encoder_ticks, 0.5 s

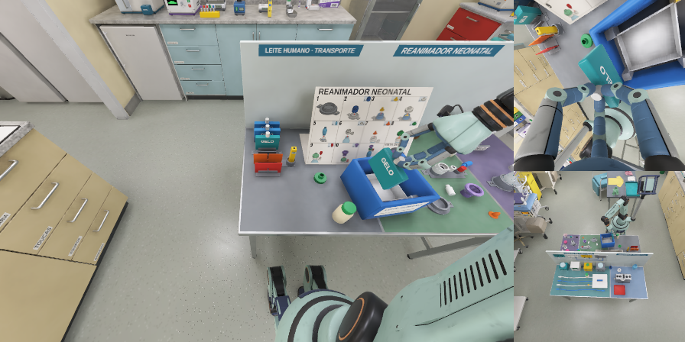R joints 47 5 99 28 85 89, 323 -200 233, 8 42 -90, -79 -53 -32, 11, tips 0 -15 146, 10 6 144, -12 7 145. Torso joints 174. Base. Head -3 55. Camera 51 206 593, 57 -3 -82, -5 -100 0
2584,2109,3173,2371,3018,3057,11,0,-15,146,10,6,144,-12,7,145,174,0,0,2048,2016,2672

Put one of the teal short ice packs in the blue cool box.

2572,2140,3221,2386,2950,3033,0,0,0,138,-5,-2,134,5,-6,132,174,0,0,2048,2016,2672
